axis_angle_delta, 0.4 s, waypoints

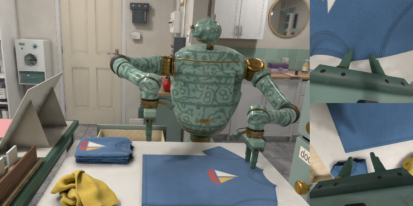R 558 -272 931, 1 -1 -100, 99 14 1, 52. L 509 159 818, -1 0 -100, -99 -12 1, 49. Base. Camera 1565 -180 1346, -96 -7 -26, -8 100 3

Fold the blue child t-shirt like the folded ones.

right position: 0.1 -0.5 -10.3; rotation: 0.95 -0.29 -0.08 0.6
left position: 0.1 0.0 -0.3; rotation: -0.57 -0.82 -0.08 0.1
base: 0.0 0.0 0.0
